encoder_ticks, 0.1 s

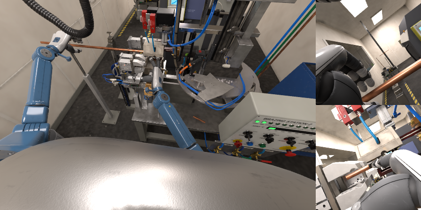R joints 15 -3 -37 89 -60 -14 126, 782 222 1034, 52 83 -20, 80 -39 46, 136, tips 86 -28 159, 33 172 166, 6 218 145, -14 54 83, -27 45 88. L joints 22 41 11 77 70 -31 -35, 891 697 1103, 71 0 -71, -71 1 -71, 34, tips 21 -39 177, 30 -94 178, 6 -94 178, -17 -95 173, -39 -98 155. Torso joints 499. Camera 129 16 1601, 56 8 -83, 15 -99 0
2218,2012,1625,3057,1362,1891,3476,136,86,-28,159,33,172,166,6,218,145,-14,54,83,-27,45,88,2296,2516,2177,2923,2841,1690,1652,34,21,-39,177,30,-94,178,6,-94,178,-17,-95,173,-39,-98,155,499

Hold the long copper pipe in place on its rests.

2216,2010,1627,3057,1361,1892,3478,136,86,-28,159,33,171,167,6,217,145,-14,53,83,-26,47,85,2296,2516,2176,2923,2842,1690,1652,34,21,-38,177,30,-94,178,6,-94,178,-18,-96,173,-39,-98,155,499
